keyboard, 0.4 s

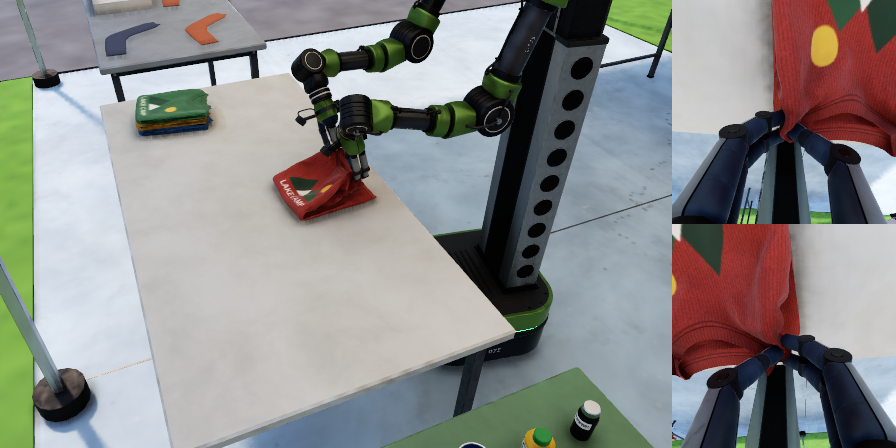R -11 824 1395, 18 98 7, -39 0 92, 0, tips 0 -9 144, 12 5 146, -12 4 146. L 54 823 1246, 18 98 8, -39 0 92, 0, tips 0 9 144, 12 -3 147, -12 -4 146. Base. Camera 912, 0 62 78, 100 0 0

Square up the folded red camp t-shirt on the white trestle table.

R> d15 f25 w7 k2 j4 L> d14 f24 w7 k2 j4
